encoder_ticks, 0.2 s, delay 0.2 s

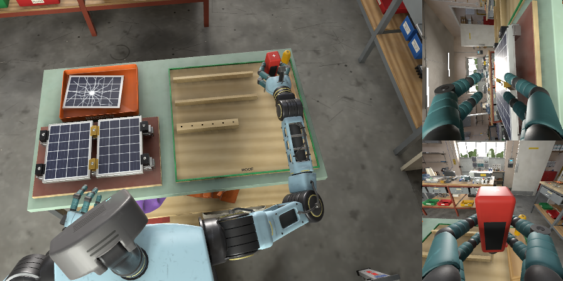R joints 13 55 3 86 56 -28 86, 644 -520 1152, 96 -5 -27, -5 -100 2, 34, tips 19 -24 129, 19 27 131, -19 26 131, -19 -24 130. L joints -51 54 -11 135 76 20 -50, 361 168 1022, 88 -46 -14, -13 6 -99, 36, tips 19 26 131, 19 -26 131, -19 -26 131, -19 27 131. Torso joints 821. Base. Camera -77 -137 2145, 44 -10 -89, -22 -98 1
2192,2668,2078,3030,2688,1730,3027,34,19,-24,129,19,27,131,-19,26,131,-19,-24,130,1472,2659,1920,3581,2918,2274,1476,36,19,26,131,19,-26,131,-19,-26,131,-19,27,131,821,0,0,2048

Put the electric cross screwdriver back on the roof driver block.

2369,2661,2001,2761,2851,1765,2802,20,19,13,109,19,-27,90,-19,-28,90,-19,27,92,1472,2660,1920,3580,2916,2276,1478,36,19,26,131,19,-26,131,-19,-26,131,-19,27,131,822,0,0,2048
